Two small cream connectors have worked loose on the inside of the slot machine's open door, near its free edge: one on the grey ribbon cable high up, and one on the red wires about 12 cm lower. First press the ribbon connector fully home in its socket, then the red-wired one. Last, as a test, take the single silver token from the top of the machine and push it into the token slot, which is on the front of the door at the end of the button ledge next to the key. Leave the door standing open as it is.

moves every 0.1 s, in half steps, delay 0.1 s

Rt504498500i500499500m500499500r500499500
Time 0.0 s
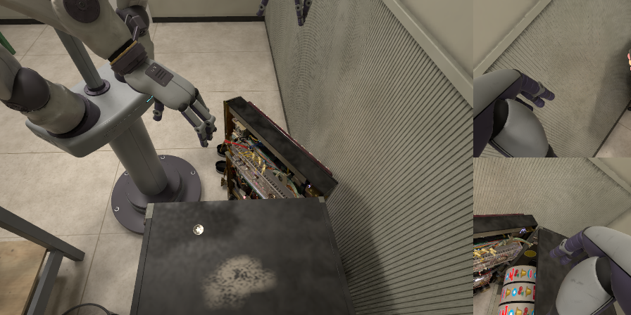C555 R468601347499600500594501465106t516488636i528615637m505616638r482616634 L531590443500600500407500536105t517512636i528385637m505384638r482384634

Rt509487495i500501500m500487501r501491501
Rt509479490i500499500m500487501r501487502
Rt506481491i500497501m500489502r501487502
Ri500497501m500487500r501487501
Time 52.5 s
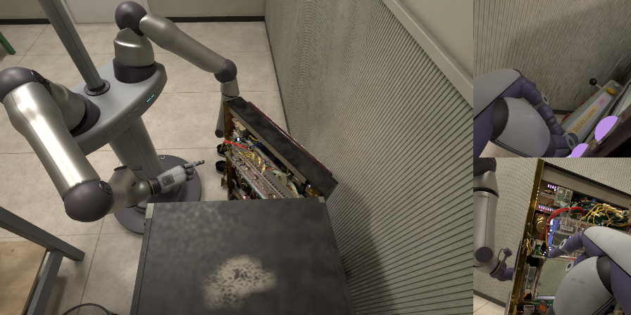C555 R452715389543571556583444508090t527465624i528615637m506527583r489524577 L523761419503557418401494492054t535472636i522458627m505345625r479352619

Lt498503500
Lt494501501
Li500504498
Li500505496
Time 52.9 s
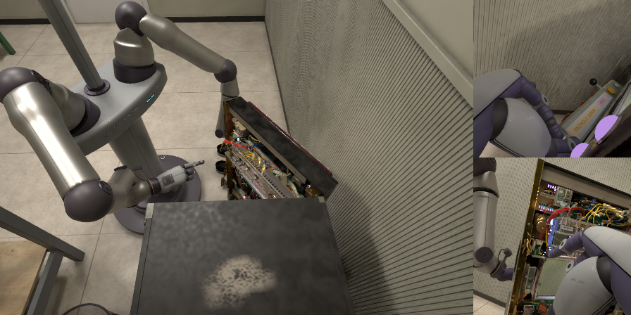C555 R452715389543571556583444508090t527465624i528615637m506527583r489524577 L523761419503557418401494492055t531474637i522460625m505345625r479352619

Lt498501500i500506496
Lt499504499i500504497
Lt501505499i500501499
Lt502506499i500498501
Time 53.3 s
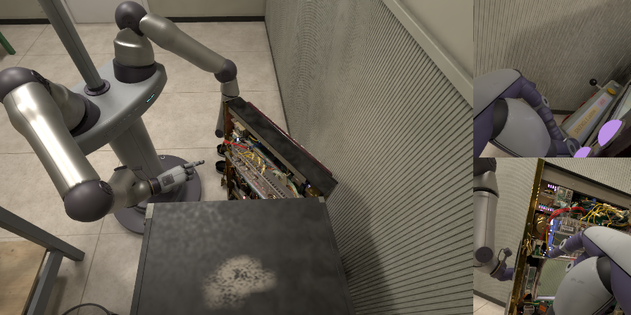C555 R452715389543571556583444508090t527465624i528615637m506527583r489524577 L522761419503557418401493492056t531478636i521465622m506345625r479352619

Lt500505500i500501499
Lt498503500
Lt497501500
L505492504t498502499
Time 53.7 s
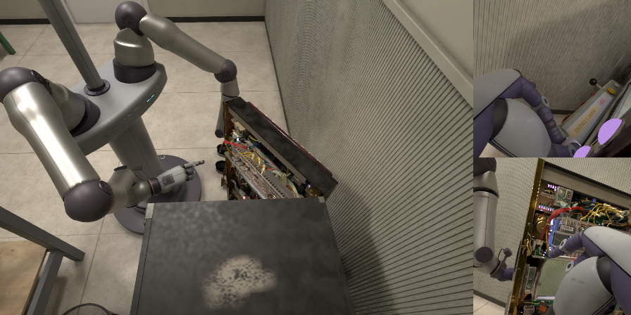C555 R452715389543571556583444508090t527465624i528615637m506527583r489524577 L523761419503557418401494492059t530481636i521466621m506345625r479352619

L509482509t499503499
L515468520
L520456532t499502500
L523444544
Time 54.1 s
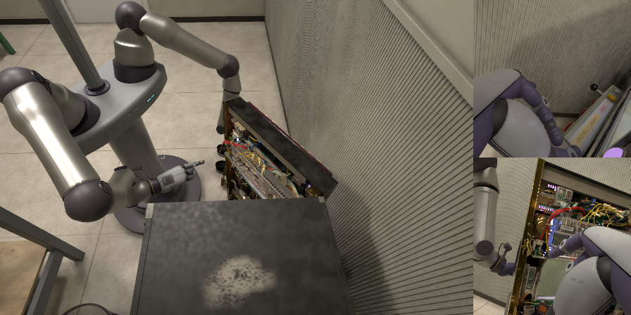C555 R452715389543571556583444508090t527465624i528615637m505527583r489524577 L526753424503557418401494492062t529484635i521466621m505345625r479352619

L524434553
L521430559
L518432557
L514442551
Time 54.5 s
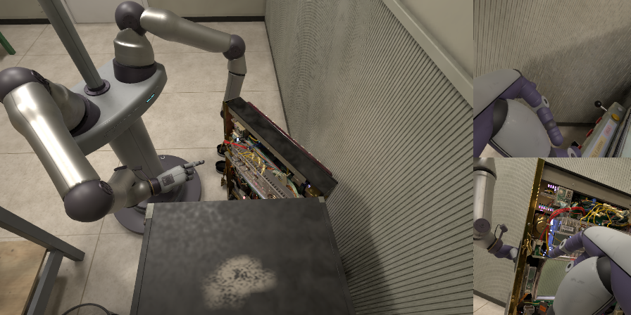C555 R452715389543571556582444508090t527465624i528615637m505527583r489524577 L530740435503557418401494492062t529484635i521466621m506345625r479352619

L512452541
L509468528
L505478518
L502488510
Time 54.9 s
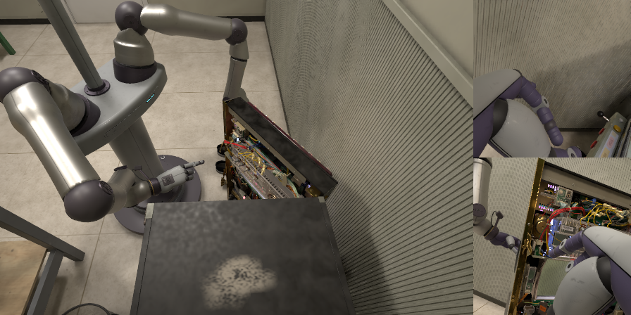C555 R452715389543571556583444508090t527465624i528615637m506527583r489524577 L532731442503557418401494492062t529484635i521466621m506345625r479352619

L502496505
hold
hold
hold
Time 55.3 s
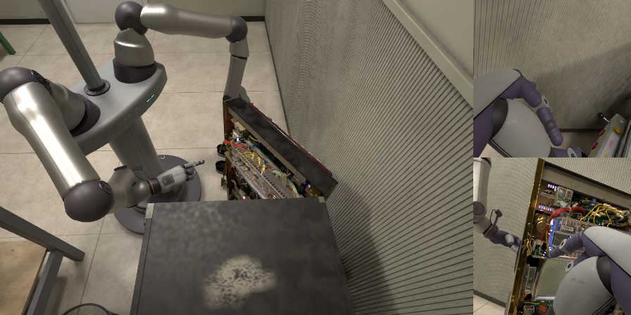C555 R452715389543571556583444508090t527465624i528615637m505527583r489524577 L532731443503557418401494492062t529484635i521466621m506345625r479352619

hold
hold
hold
hold
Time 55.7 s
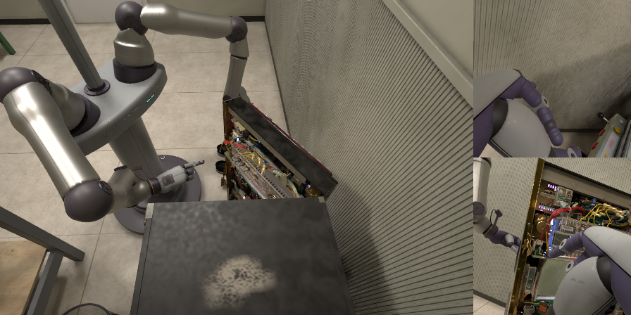C555 R452715389543571556583444508090t527465624i528615637m506527583r489524577 L532731443503557418401494492062t529484635i521466621m506345625r479352619

hold
hold
hold
hold
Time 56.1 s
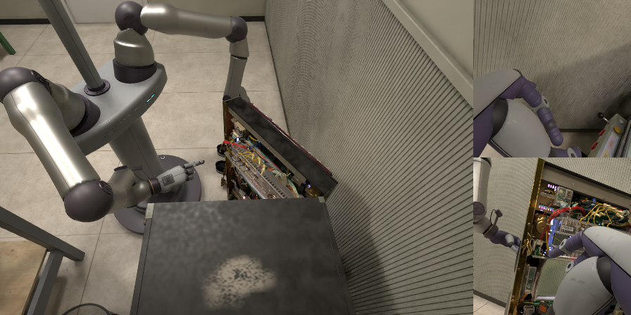C555 R452715389543571556583444508090t527465624i528615637m506527583r489524577 L532731442503557418401494492062t529484635i521466621m505345625r479352619

done
